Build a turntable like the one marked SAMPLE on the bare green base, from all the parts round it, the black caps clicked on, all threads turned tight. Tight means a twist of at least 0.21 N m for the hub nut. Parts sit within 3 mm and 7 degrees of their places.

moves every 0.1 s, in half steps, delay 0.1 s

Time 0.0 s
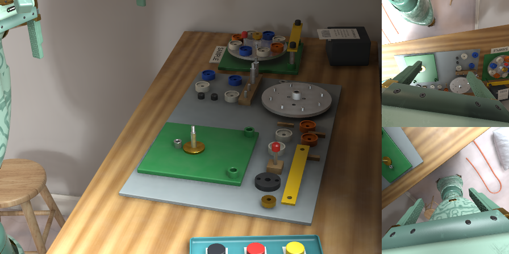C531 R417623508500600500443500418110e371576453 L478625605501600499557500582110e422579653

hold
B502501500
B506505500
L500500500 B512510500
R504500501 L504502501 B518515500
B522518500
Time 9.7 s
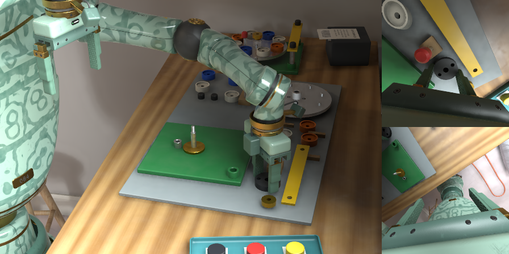C531 R443630510500600500443500418110e399583453 L533699519500600499540499408053e497642583

L498458501500498500490
L489452509500486500500
L478460516500472500500
L472468525500466500500e509470538
L465476531501464502500
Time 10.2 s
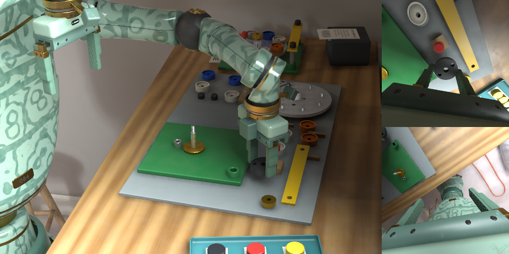C531 R443630510500600500443500418110e399583453 L530689521501600499552499415053e498638587

L463478533501462502500
L460478534500462500500
L460478534500462500500
L460478534501462502500
L461478532501462502500
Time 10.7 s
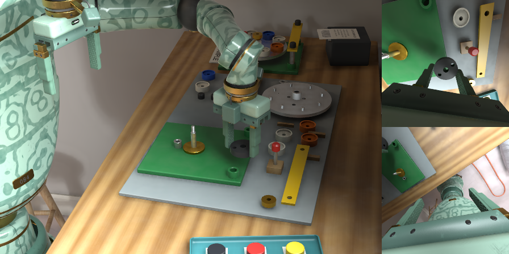C531 R443630510500600500443500418110e399583453 L520684530501600499579499438053e499631599

L460480534500462500500
L460480534500464500500
L459480533499462502500
L459482533501462502500
L460482534501462502500
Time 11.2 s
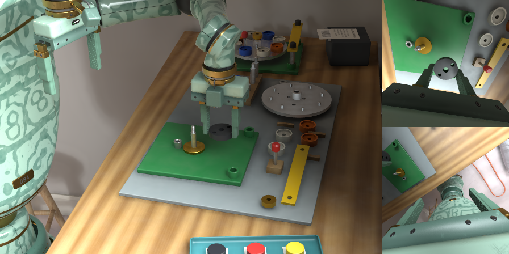C531 R443630510500600500443500418110e399583453 L510679539500600499595499470053e498626610

L463484533500462500500
L464488531500462500500
L466492529501462502500
L469494526501462502500
L473498521500464500500
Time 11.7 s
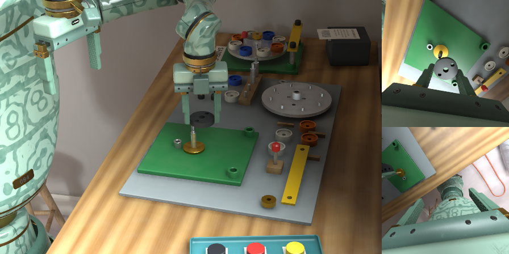C531 R443630510500600500443500418110e399583453 L500676547500600500600500505053e495622620

L478502518500464500500
L486508512500468500500
L489512507500474500500
L494510505500484500500
hold
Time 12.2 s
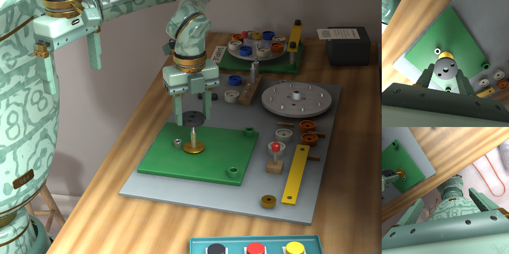C531 R443630510500600500443500418110e399583453 L496678551500600499594500534053e493621624

hold
hold
L501504496
L501510496
L501520498
L500526500
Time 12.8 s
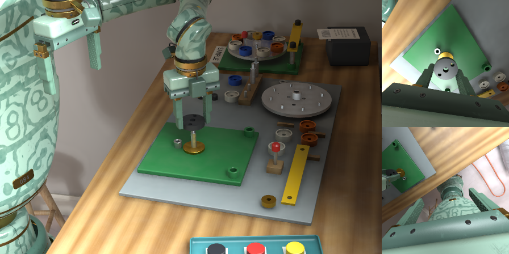C531 R443630510500600500443500418110e399583453 L496680551500600499594500535053e494622624

L500524500
L500520500
L498528499
L498538499
L498534499
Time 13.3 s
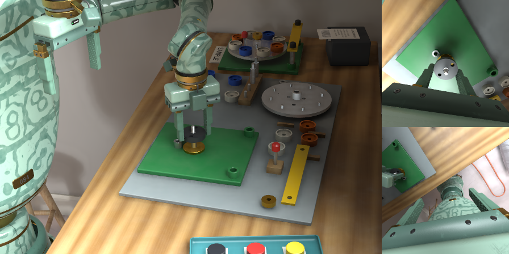C531 R443630510500600500443500418110e399583453 L496688551500600500594500535053e494625623

L500524500
L500514500
L500506500
L498502499
hold
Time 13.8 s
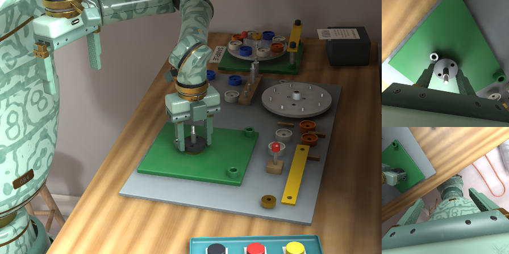C531 R443630510500600500443500418110e399583453 L496694551500600499594500534053e494629623

hold
hold
L500498500500500500510
L500498500500500500508
hold
hold
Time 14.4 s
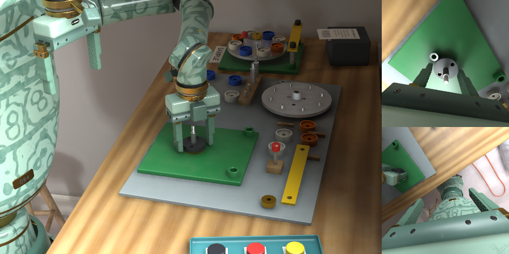C531 R443630510500600500443500418110e399583453 L496694550500600500594500534061e494629623

L498486501
L498462501
L500436500
L500414500
L510424522502506501460
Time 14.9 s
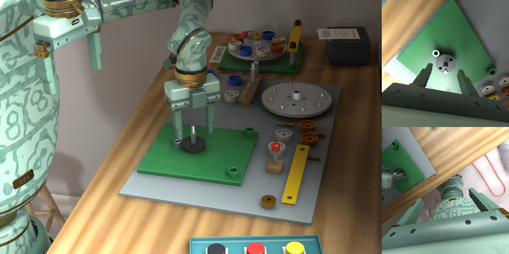C531 R443630510500600500443500418110e399583453 L496684550500600499594500534061e494625623

L529452557502514501460
L542480582500518500468
L547496594500520500500
L547504592500520500500
L547510592502520501500
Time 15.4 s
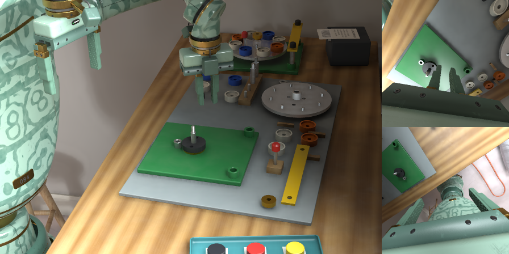C531 R443630510500600500443500418110e399583453 L506675569500600499598500521020e487624637

L547512592502520501500
L547514592500520500500
L547516592501518498500
L546516591501518498500
L546518589500520500500
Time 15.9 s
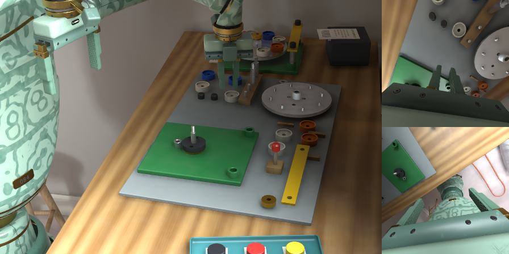C531 R443630510500600500443500418110e399583453 L519679594500600499600500502020e476628651

L547518587500520500500
L544520582501520498500
L539520572502520499500
L529520557502520499500
L520520537501520498500
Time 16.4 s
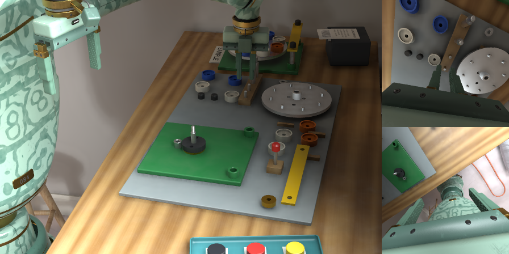C531 R443630510500600500443500418110e399583453 L530684616499600499599501483020e470630656

L513516521501514498500
L504508507
L499500502500502500500
L498498499
hold
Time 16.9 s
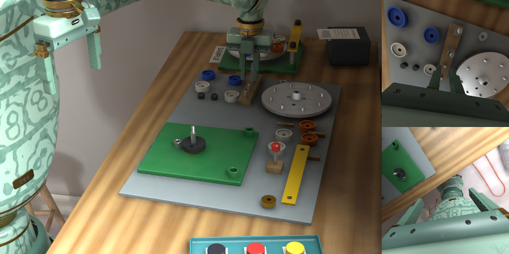C531 R443630510500600500443500418110e399583453 L532687620499600499597500475020e469630657

L500506500
L499520502
L499526504501500498500
L499524502
L498518499
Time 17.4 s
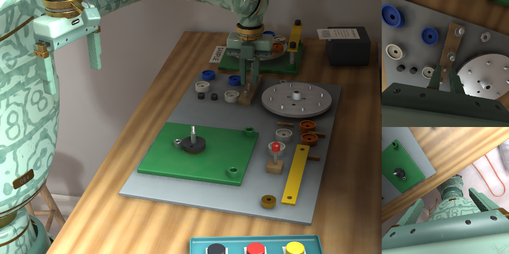C531 R443630510500600500443500418110e399583453 L533691621500600500597500475020e469630657

L498512499
L500506500
hold
hold
L498500499500500500480
hold
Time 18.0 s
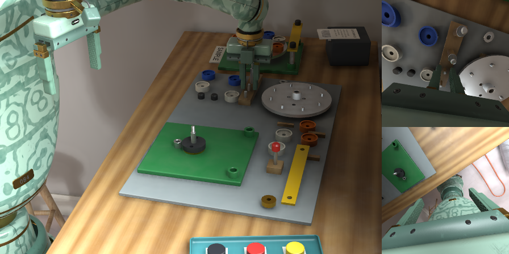C531 R443630510500600500443500418110e399583453 L533694621500600500597500475020e470631657

hold
hold
L499494502
L499476502
L497456497
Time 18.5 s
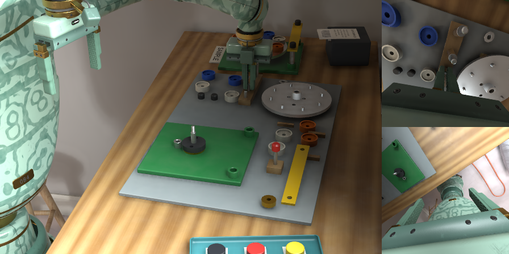C531 R443630510500600500443500418110e399583453 L533694621500600500597500475006e469631657

L486444477
L472442454
L461454430
L451468414
L446476408
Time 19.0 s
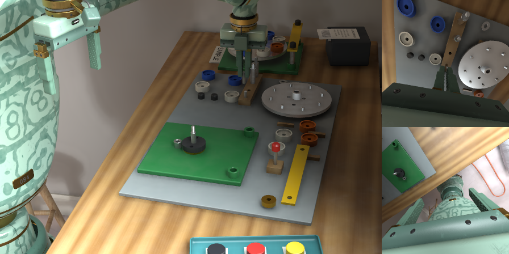C531 R443630510500600500443500418110e399583453 L527681611501600500597499475006e470630656

L447480407
Re500500500 L445484404e535486467
L445486404
L445488406
L445494406
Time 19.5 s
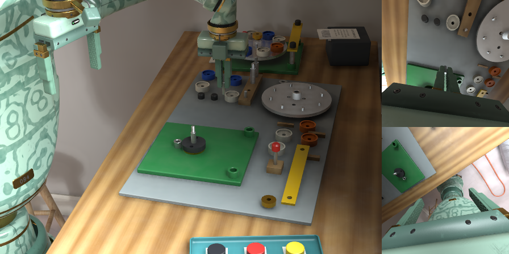C531 R443630510500600500443500418110e399583453 L513675586501600500597499475006e478627649

L445498404
L449506407
L457520422
L465534441
L482538469
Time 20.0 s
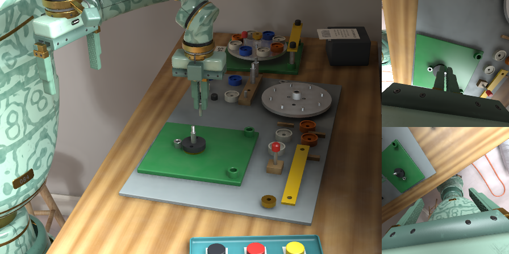C531 R443630510500600500443500418110e399583453 L499677561500600500597500475006e489624633

L493538489
L498522499500500500500
L499506502
hold
hold
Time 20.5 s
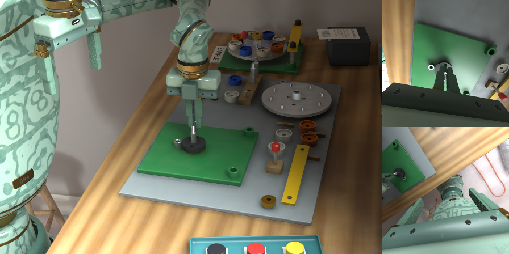C531 R443630510500600500443500418110e399583453 L497684557500600500597500475006e491627629

L500506500
L499512498501500498500
L499510498
L498506499
L500506500
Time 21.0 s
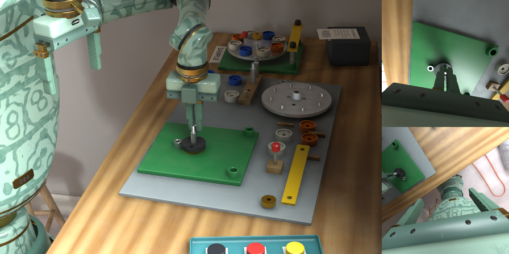C531 R443630510500600500443500418110e399583453 L497686556501600500597499475006e492627629

L499508502
L499510502
L499512502
L499512502
L499512502
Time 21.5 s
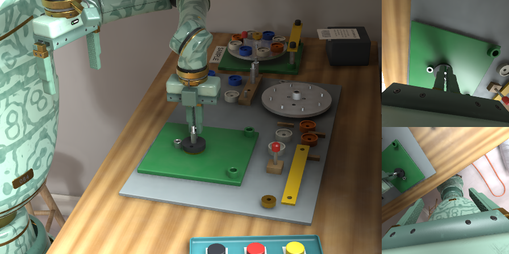C531 R443630510500600500443500418110e399583453 L497688557501600500597499475006e492628629

hold
hold
hold
L499514502
L499518502
hold
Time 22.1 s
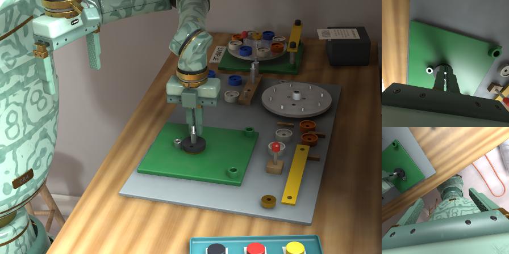C531 R443630510500600500443500418110e399583453 L497689557501600500597499475006e492629629

hold
hold
L499506502
L500502500500500500510
L500500500500500500508
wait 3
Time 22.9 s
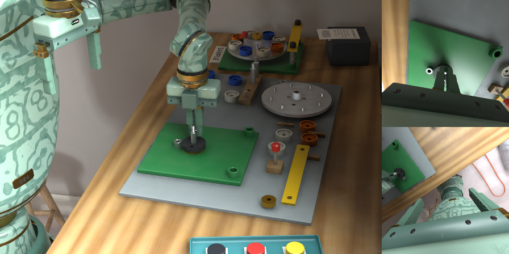C531 R443630510500600500443500418110e399583453 L497689557501600500597499475006e492629629

hold
L498496499
L498476501
L501454504
L517452528
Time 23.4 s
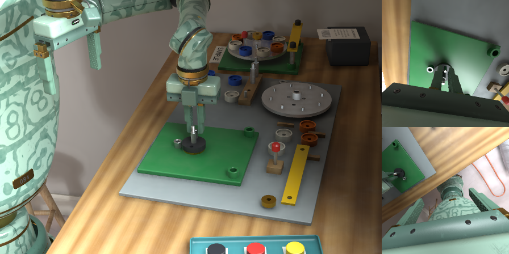C531 R443630510500600500443500418110e399583453 L497686557501600500597499475014e491628629

L532462554502500501506
L543478573
L548490582
L550500584
L551504587500500500500
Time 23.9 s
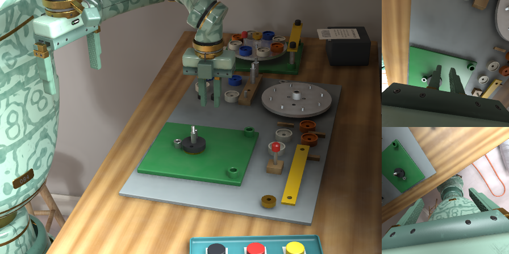C531 R443630510500600500443500418110e399583453 L508679574501600500597499475020e484627641

L550506584
L550508584
L552512585
L548514582500500500500
L543516573
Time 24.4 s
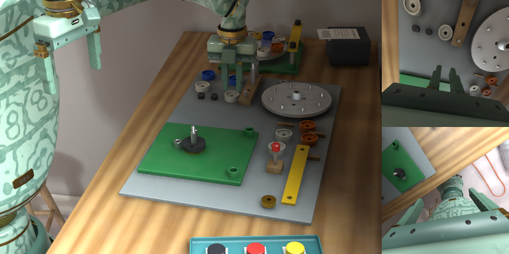C531 R443630510500600500443500418110e399583453 L522682597500600500597500475020e475629652

L536516559
L525518541
L517518528
L508512515
hold
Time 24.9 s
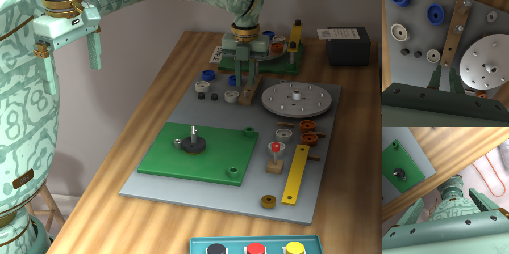C531 R443630510500600500443500418110e399583453 L529687610500600500597500474020e472630655

hold
hold
hold
L499512498
L499526498
L500528500
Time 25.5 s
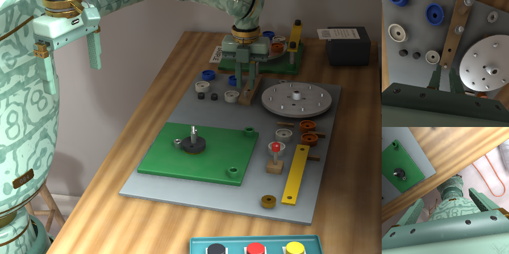C531 R443630510500600500443500418110e399583453 L529689610500600500597500474020e472630655

L499522502
L498516499
L498510499
hold
L500500500
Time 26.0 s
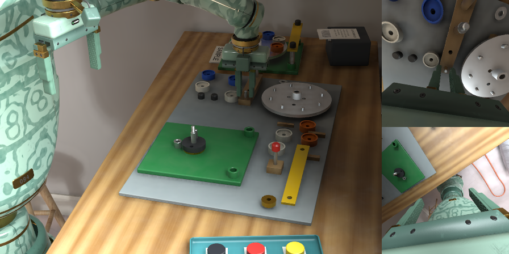C531 R443630510500600500443500418110e399583453 L529694610500600500597500474020e472631655

L500500500500498500480
hold
hold
hold
L498494499
L498478499
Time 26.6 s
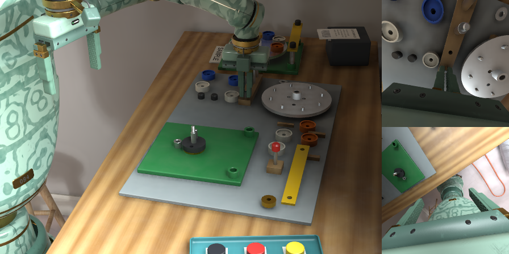C531 R443630510500600500443500418110e399583453 L529694610500600500597500475006e472631655

L498458499
L491440489
L483434472
L469446445
L456464424
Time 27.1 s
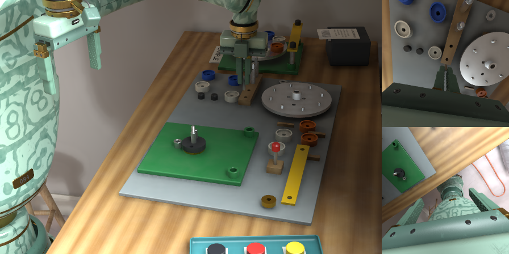C531 R443630510500600500443500418110e399583453 L528682607501600500597499475006e472630655

L451474414e528490475
L450478410e534484471
L448478409
L448478409
L448480409
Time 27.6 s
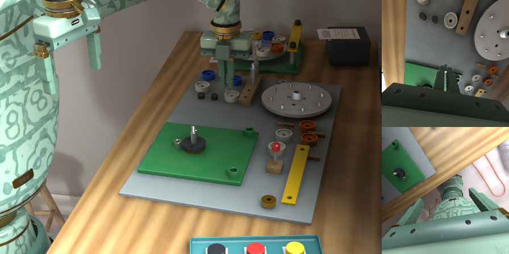C531 R443630510500600500443500418110e399583453 L515674584501600500597499475006e479627647

L448484411
L448486409
L450490410
L450500410
L452514417
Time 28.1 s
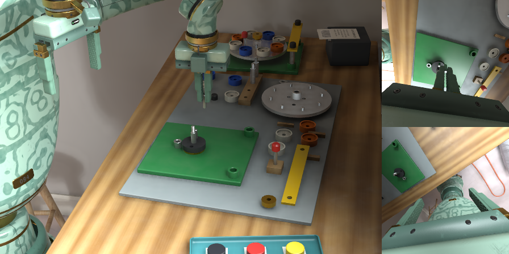C531 R443630510500600500443500418110e399583453 L501670559500600500597500475006e490622631

L468540446
L487560479
L499558498
L500544500
L500522500
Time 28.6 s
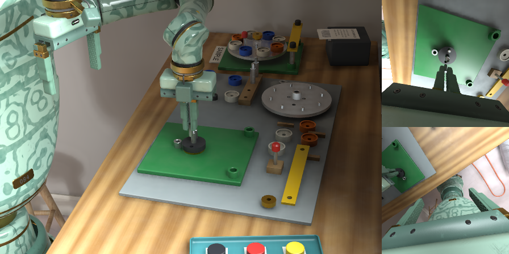C531 R443630510500600500443500418110e399583453 L494681547500600500597500475006e495625619

hold
hold
hold
L498506499
L498510499
L500510500
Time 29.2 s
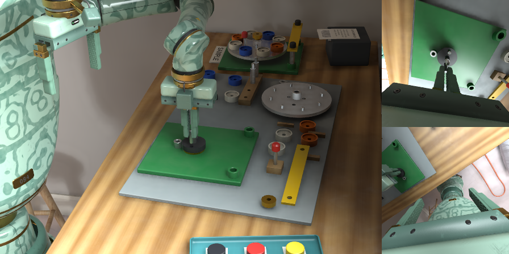C531 R443630510500600500443500418110e399583453 L494685546500600500597500475006e495627619

L500506500
L498506501498500499500
L498508501
L499510502
L499514502
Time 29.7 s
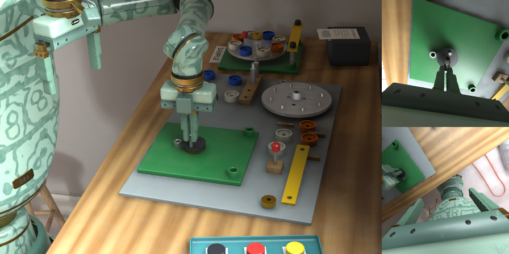C531 R443630510500600500443500418110e399583453 L494687546500600499597499475006e495628620

L499516502
L499516502
L499520502
L499520502
L499520502
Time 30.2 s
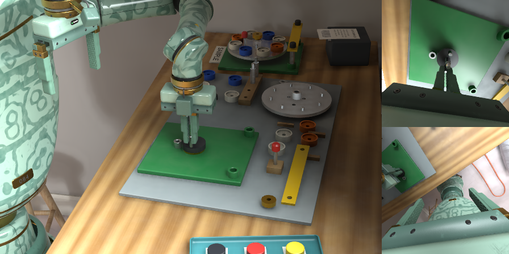C531 R442630510500600500443500418110e399583453 L494688546501600498597499475006e495629620

hold
hold
hold
L499508502
L500502500502500501510
L500502500502500501509
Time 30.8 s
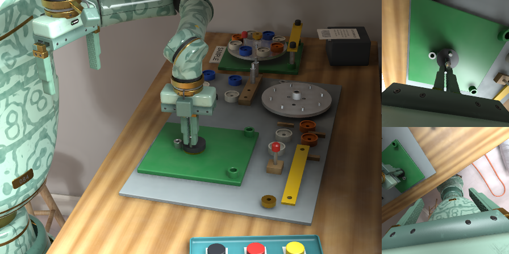C531 R443630510500600500443500418110e399583453 L494689546500600499597499475006e495629620

hold
hold
L498496499
L500488500
L499480502
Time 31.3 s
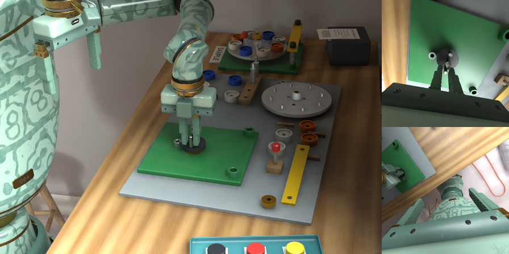C531 R443630510500600500443500418110e399583453 L494689546500600499597500475015e496629619

L498476501
L498478499
L498486499
hold
hold
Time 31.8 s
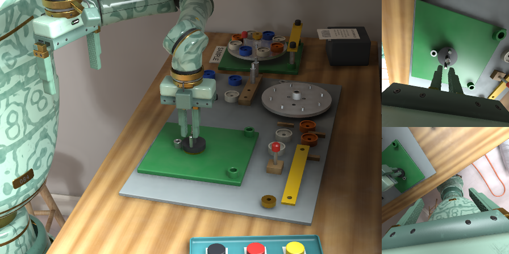C531 R443630510500600500443500418110e399583453 L494684546500600499597499475015e495627619

L500500500500502500485
hold
hold
L499498502
L499500502
L500504500
